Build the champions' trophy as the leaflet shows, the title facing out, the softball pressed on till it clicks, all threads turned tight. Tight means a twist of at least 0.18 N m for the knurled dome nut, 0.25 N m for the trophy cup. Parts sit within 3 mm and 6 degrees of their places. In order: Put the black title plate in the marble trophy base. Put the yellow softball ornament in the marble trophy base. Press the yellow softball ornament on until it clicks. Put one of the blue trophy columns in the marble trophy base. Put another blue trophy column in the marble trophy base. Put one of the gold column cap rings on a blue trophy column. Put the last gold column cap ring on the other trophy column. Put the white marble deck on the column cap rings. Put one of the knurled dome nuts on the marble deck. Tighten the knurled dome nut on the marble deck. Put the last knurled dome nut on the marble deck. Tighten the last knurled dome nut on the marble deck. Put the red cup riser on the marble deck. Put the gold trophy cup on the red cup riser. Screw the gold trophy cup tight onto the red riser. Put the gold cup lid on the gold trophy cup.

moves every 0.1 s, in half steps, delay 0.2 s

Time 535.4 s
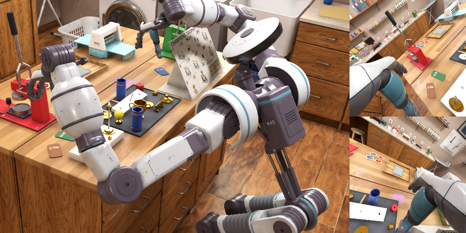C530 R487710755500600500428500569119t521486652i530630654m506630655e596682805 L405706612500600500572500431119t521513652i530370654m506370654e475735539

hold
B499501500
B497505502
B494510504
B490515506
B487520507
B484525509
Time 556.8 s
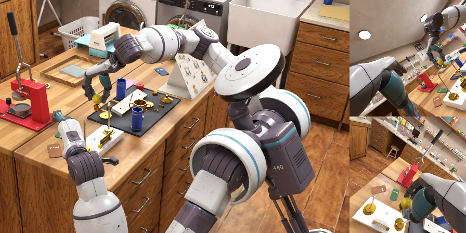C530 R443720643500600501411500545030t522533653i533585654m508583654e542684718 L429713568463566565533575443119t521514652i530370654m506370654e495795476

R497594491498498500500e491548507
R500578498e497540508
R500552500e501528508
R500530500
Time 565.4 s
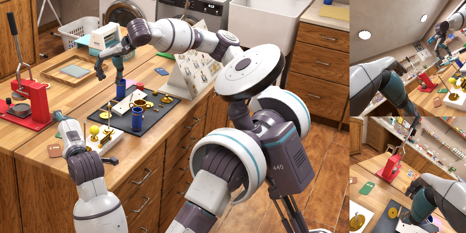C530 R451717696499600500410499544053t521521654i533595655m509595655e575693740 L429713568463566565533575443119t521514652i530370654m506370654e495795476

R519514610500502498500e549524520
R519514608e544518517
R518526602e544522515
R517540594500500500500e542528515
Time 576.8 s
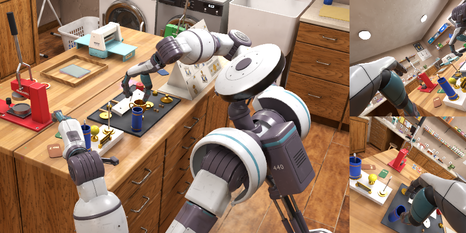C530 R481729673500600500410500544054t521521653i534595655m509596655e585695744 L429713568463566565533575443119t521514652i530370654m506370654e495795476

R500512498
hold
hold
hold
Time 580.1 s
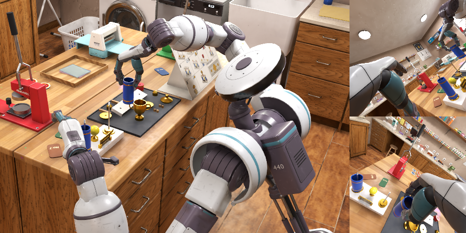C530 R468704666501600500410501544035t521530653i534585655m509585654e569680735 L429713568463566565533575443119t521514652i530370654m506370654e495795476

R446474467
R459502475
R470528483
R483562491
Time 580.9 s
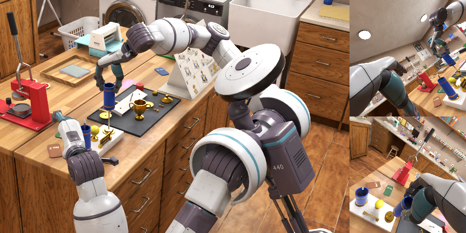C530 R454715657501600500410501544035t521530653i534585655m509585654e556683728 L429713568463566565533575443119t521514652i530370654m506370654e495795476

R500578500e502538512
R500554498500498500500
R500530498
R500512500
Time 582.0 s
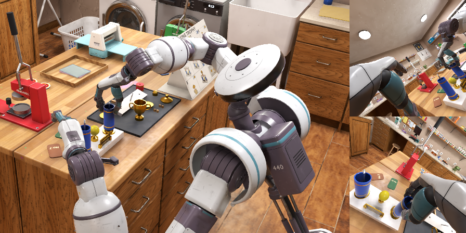C530 R454734657500600500410500543035t521530653i534585655m509585654e556692731 L429713568463566565533575443119t521514652i530370654m506370654e495795476

R502506500
R500504500
R500506500
R500508500
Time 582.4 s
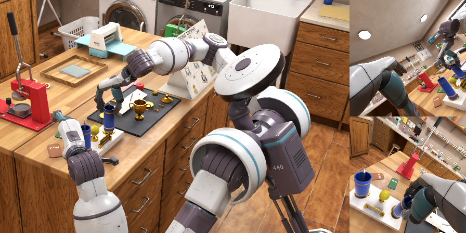C530 R454735657500600499410500543035t521530653i534585655m509585654e556694732 L429713568463566565533575443119t521514652i530370654m506370654e495795476

R500508500
R500508500
R500506500
R500504502
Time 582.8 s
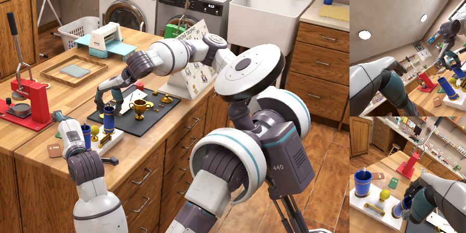C530 R454737657500600499410500543035t521530653i534585655m509585654e556695732 L429713568463566565533575443119t521514652i530370654m506370654e495795476

Rt503518496
R500502500
hold
hold
Rt502509498i499495499m500496499
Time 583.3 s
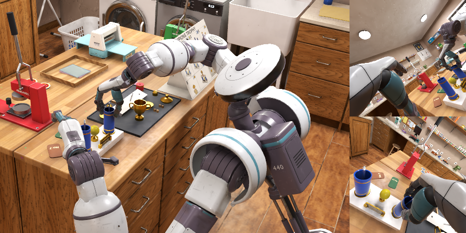C530 R454737657500600499410500543035t521530653i534585655m509585654e556695732 L429713568463566565533575443119t521514652i530370654m506370654e495795476

Rt499500500i500499500m500499500
Rt500499500i500501500m500501500
hold
Rt501500500i500501500m500501500
R500496500t500499500i500501500m500501500
R500470502t500495500i500506500m500506500
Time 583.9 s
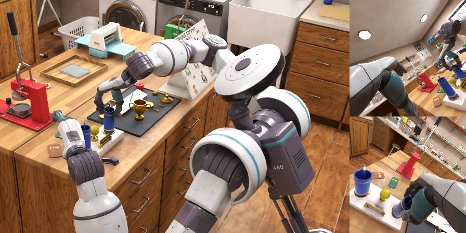C530 R454737657500600499410500543039t521527653i534587655m509587655e556695732 L429713568463566565533575443119t521514652i530370654m506370654e495795476

R497440506t500498500i500503500m500503500e507468497
R496428515t500497500i500504500m500504500e514462500
R495436530t500495500i499505500m500505500e514470500
R490460551t500493500i499507500m500507500e523488510
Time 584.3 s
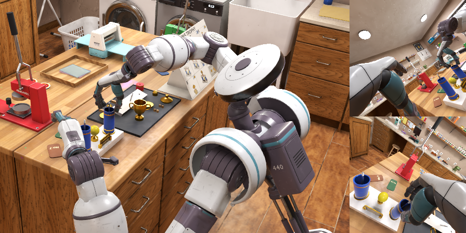C530 R453727659499600499410500543046t521524653i534591655m509591655e557690731 L429713568463566565533575443119t521514652i530370654m506370654e495795476

R485486568
R483516584
R481538592502500500500
R482558590e531536523
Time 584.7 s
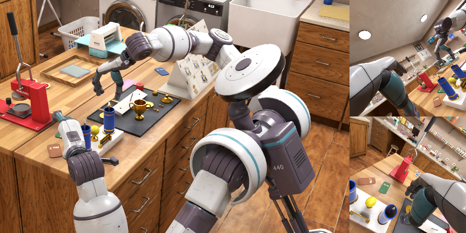C530 R451723672500600499410500543059t521518653i533598655m509598655e563690734 L429713568463566565533575443119t521514652i530370654m506370654e495795476

R483570582502502500500
R487584567
R490594551e516552515
R493592531e511542510
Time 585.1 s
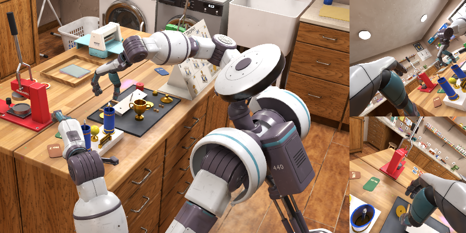C530 R447738689500600500410501544060t521518653i533598655m509598655e568700739 L429713568463566565533575443119t521514652i530370654m506370654e495795476

R497580516
R499558504
R500534500
R500514498
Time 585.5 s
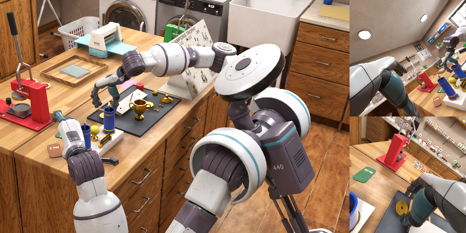C530 R446754694500600500410500544060t521518653i533598655m509598655e570708741 L429713568463566565533575443119t521514652i530370654m506370654e495795476

hold
hold
R500500500
hold
hold
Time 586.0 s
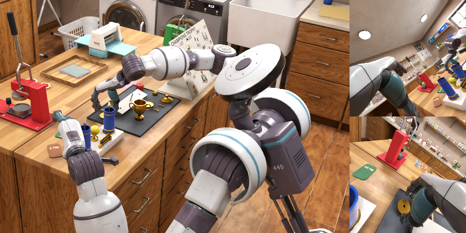C530 R446756694500600500410500544060t521518653i533598655m509598655e570709741 L429713568463566565533575443119t521514652i530370654m506370654e495795476

R500502500
R500506500
R500510500
R500512500
R498512500
R498512500
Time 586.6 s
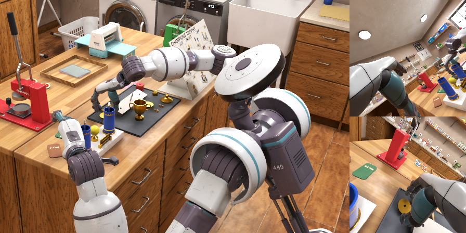C530 R446758694500600500410500544060t521518653i533598655m509598655e570710741 L429713568463566565533575443119t521514652i530370654m506370654e495795476

R500512500
R500510500
R500510500
R500510500
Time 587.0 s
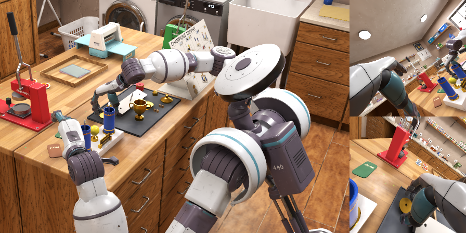C530 R446760694500600500410500544060t521518653i533598655m509598655e570711741 L429713568463566565533575443119t521514652i530370654m506370654e495795476

R500510500
R500508500
R500508500e500498500
R500508500e500498500
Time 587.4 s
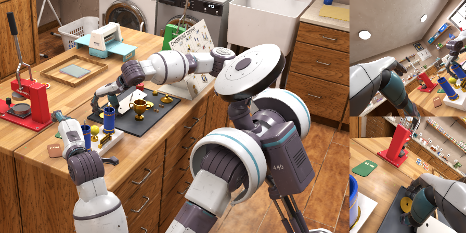C530 R446762694500600500410500544060t521518653i533598655m509598655e570713741 L429713568463566565533575443119t521514652i530370654m506370654e495795476

R500500500e500502500
hold
hold
hold
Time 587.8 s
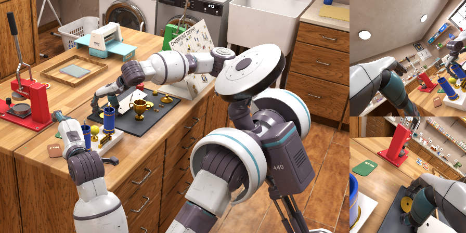C530 R446762694500600500410500544060t521518653i533598655m509598655e570712741 L429713568463566565533575443119t521514652i530370654m506370654e495795476

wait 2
Rt500504500i500498500m500498500
R502500500500498500500t500507500i500494500m500494500
Rt500510500i500491500m500491500
R500500500500500500500t500511500i500489500m500490500
Rt500510500i500489500m500489500
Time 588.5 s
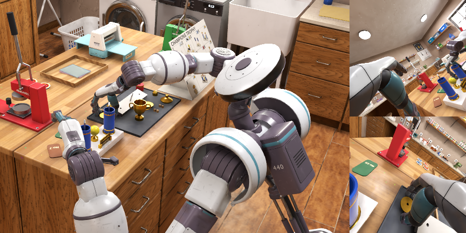C530 R446762694500600500410500543052t521522653i533594655m509594655e570712741 L429713568463566565533575443119t521514652i530370654m506370654e495795476

Rt501502499i500498499m500499499
Rt501510498i499497498m499497498
Rt502518496i499494498m499495497
Rt502519496i499492498m500493497
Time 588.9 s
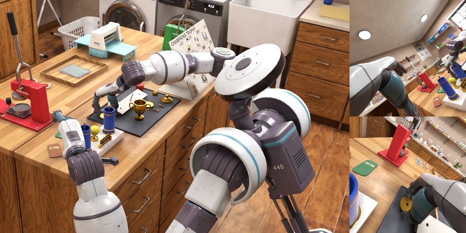C530 R446762694500600500410500544044t521524654i534588655m509589655e570712741 L429713568463566565533575443119t521514652i530370654m506370654e495795476

Rt501519496i499489498m500491497
R500496500m500491498
R500470500
R500440500
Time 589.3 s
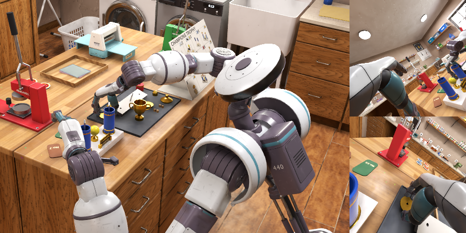C530 R446762694500600500410500544041t522527653i534589654m509588654e570712741 L429713568463566565533575443119t521514652i530370654m506370654e495795476

R499412494
R498400486e487448490
R496398475e480440485
R494404463e477444482
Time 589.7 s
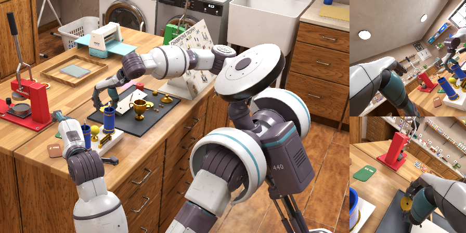C530 R446749693500600500410500544041t521527653i534589654m509588654e569705740 L429713568463566565533575443119t521514652i530370654m506370654e495795476

R492416446e465450476
R489422431
R487440417
R486452409
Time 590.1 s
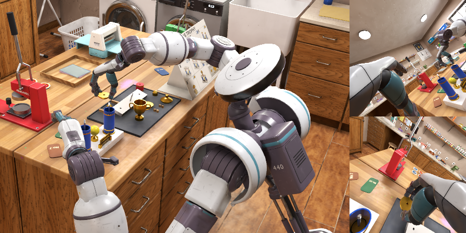C530 R445729684500600500410500544041t521527653i534589654m509588654e562694735 L429713568463566565533575443119t521514652i530370654m506370654e495795476

R485466402e442466456
R486478399e441466452
R486488397e439474450
R486490397e441476448
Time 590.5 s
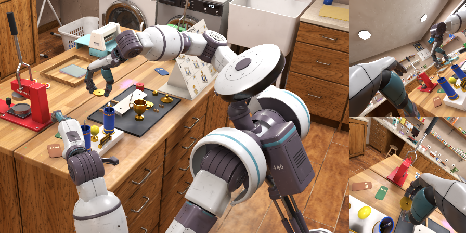C530 R442720664500600500410500544041t521527653i534589654m509588654e550687726 L429713568463566565533575443119t521514652i530370654m506370654e495795476

R484494396e440478444
R484492396e441478440
R486494399e443480438
R487496405
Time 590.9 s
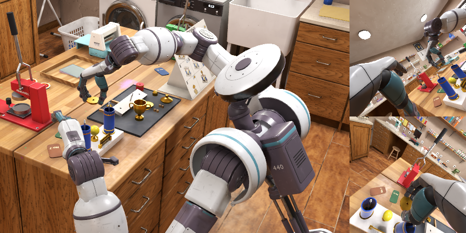C530 R439718642500600500410500544041t521527653i534589654m509588654e538682714 L429713568463566565533575443119t521514652i530370654m506370654e495795476

R490502421500498500500
R491510442
R495514467
R498516486
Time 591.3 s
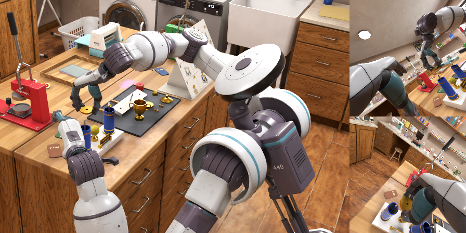C530 R436718624500600501410500543041t521527653i534589654m509588654e528681704 L429713567463566565533575443119t521514652i530370654m506370654e495795476

R500510498
hold
hold
hold
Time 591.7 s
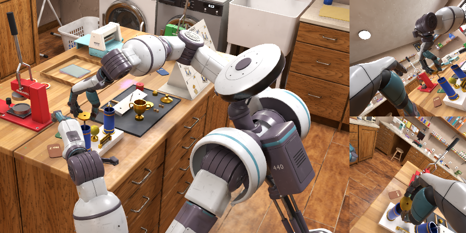C530 R436721621500600500410500543041t521527653i534589654m509588654e527682703 L429713568463566565533575443119t521514652i530370654m506370654e495795476

hold
R500502500
R498506500500500498500
R498508500
R498508500
R500506500
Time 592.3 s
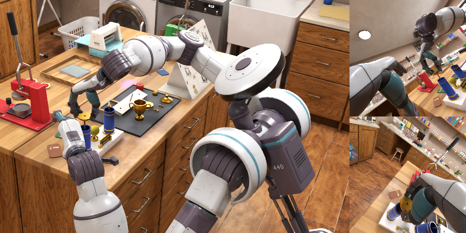C530 R436721621501600500410501543041t521527653i534589654m509588654e527682702 L429713568463566565533575443119t521514652i530370654m506370654e495795476

R502506500
R502506500
R500508500e502496500
R498510500
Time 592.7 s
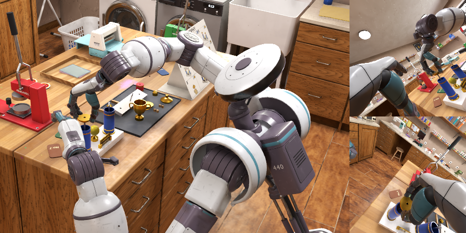C530 R436723621501600500410501543041t521527653i534589654m509588654e527683703 L429713568463566565533575443119t521514652i530370654m506370654e495795476

R500510500
R500512500
R500512500
R500510500
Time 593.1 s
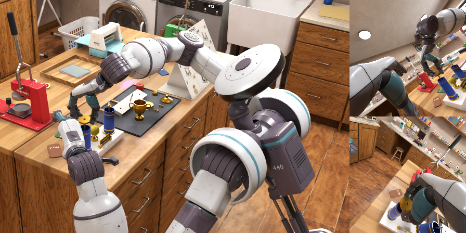C530 R436725621501600500410501543041t521527653i534589654m509588654e527683703 L429713568463566565533575443119t521514652i530370654m506370654e495795476

R500510498
R500510500
R500512500
R500512500
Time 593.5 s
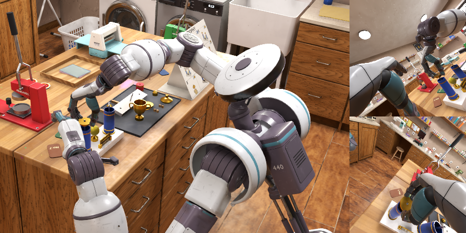C530 R436727620501600500410501543041t521527653i534589654m509588654e526685703 L429713568463566565533575443119t521514652i530370654m506370654e495795476

R500510500
R500510500
R500510500
R500512500
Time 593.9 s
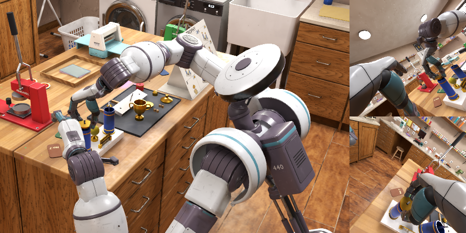C530 R436729621501600500410501543041t521527653i534589654m509588654e526686703 L429713568463566565533575443119t521514652i530370654m506370654e495795476

R500510500
R500510500
R500508500
hold
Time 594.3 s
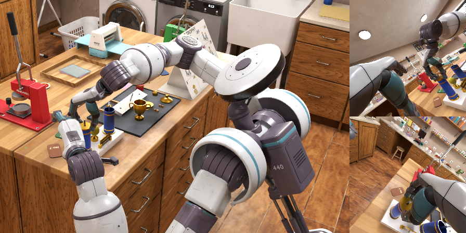C530 R436732621501600500410501543041t521527653i534589654m509588654e526687704 L429713568463566565533575443119t521514652i530370654m506370654e495795476

hold
Rt500509498i499495499m500496499
Rt500499500i500499500m500499500
Ri500501500m500501500
hold
R500502500t500501500i500501500m500501500
R500500502t500499500i500501500m500501500
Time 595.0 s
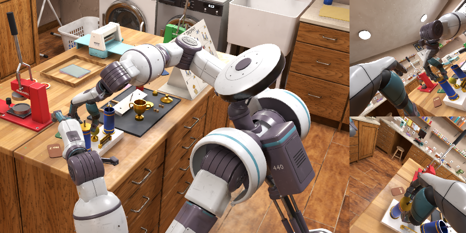C530 R436732621501600500410501543045t521524653i534590655m509590654e526688704 L429713568463566565533575443119t521514652i530370654m506370654e495795476

R503484507t500496500i500505500m500506500
R508468513500504500500t500498500i500502500m500503500e512476504
R519464531500512500500t500496500i500504500m500505500
R530472553500518500500t500496500i500505500m500505500
R539484575500524500500m500504500
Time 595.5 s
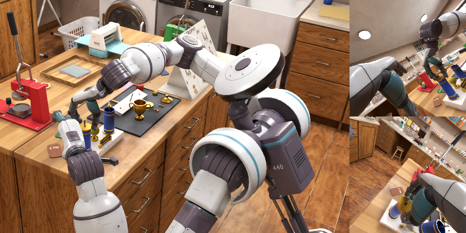C530 R437728623501600500411501545051t521522653i534593655m509594655e528684705 L429713568463566565533575443119t521514652i530370654m506370654e495795476

R546494590500530500500e551490549
R550502595500532500500e557492552
R552504593500532498500e553498547
R552508593500530498500e556498545
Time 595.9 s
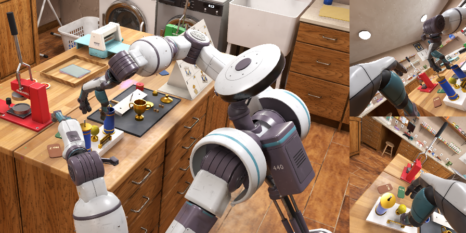C530 R445726639500600500421500561059t521518653i534598655m509598655e539683715 L429713568463566565533575443119t521514652i530370654m506370654e495795477

R550510593502532498500e566470541
R550514595502532498500e567470537
R550514593500532498500e563486536
R550514593500532498500
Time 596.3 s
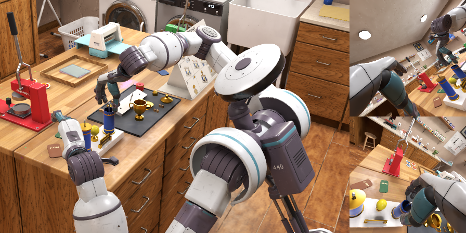C530 R456727659500600500437500578060t521518653i534598655m509598655e552680725 L429713568463566565533575443119t521514652i530370654m506370654e495795477

R550512593500530498500e564490532
R550514593502530498500e569474527
R550512593502532500500e567484527
R550514591500532500500e558506528
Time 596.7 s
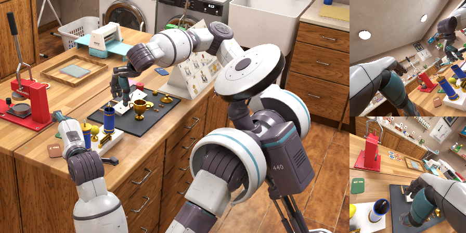C530 R467730679501600499456501590060t521518653i534598655m509598655e566678732 L429713568463566565533575443119t521514652i530370654m506370654e495795476

R550516593500532498500e558516530
R550516595500532498500e558516528
R550518593502530498500e557518525
R548524591502530498500e551520522
